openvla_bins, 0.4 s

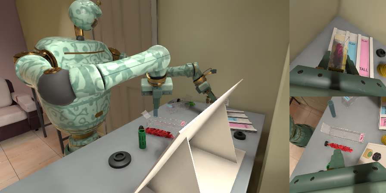R 47 36 637, 4 75 66, 100 -4 -2, 0. L 387 18 867, 62 78 6, -29 30 -91, 43. Base. Camera 1178, -4 -95 -30

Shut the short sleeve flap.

128 128 128 128 128 128 3 132 156 132 128 128 128 78 128 128 128
